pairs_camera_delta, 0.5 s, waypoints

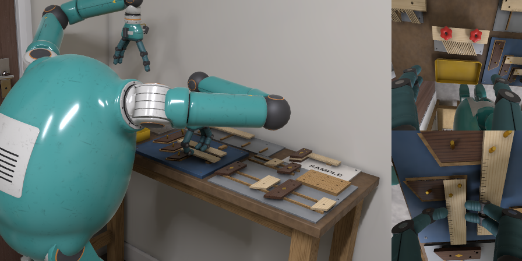R 0 72 1634, -5 94 35, 62 -25 74, 27, tips 0 -23 130, 12 21 131, -12 21 131. L -231 -243 1819, -6 94 34, 79 25 -56, 126, tips 0 75 145, 12 -74 147, -12 -74 147. Base. Camera 640, 5 -94 -34

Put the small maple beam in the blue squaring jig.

R: position x=+0 y=+5 z=+2 rotation rx=-0.4 ry=+0.2 rz=+0.3 grip=+4 thumb thumb_x=+0 thumb_y=-3 thumb_z=+0 index index_x=+0 index_y=+2 index_z=+0 middle middle_x=+0 middle_y=+2 middle_z=+0 | L: position x=+0 y=+0 z=+0 rotation rx=-0.1 ry=+0.0 rz=-0.1 | base forward=-1 left=+0 turn_left=+0.0
